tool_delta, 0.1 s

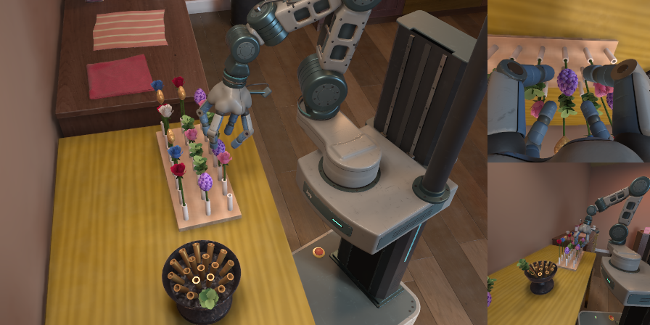R -56 869 952, -21 97 -15, -41 -22 -88, 62, tips 0 -40 158, 40 0 157, 0 40 158, -40 0 157. Base. Camera 1847, 0 71 70, 100 0 0

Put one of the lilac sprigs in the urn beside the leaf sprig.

R500500509500500500493t500505500i496500500m500495500r505500500
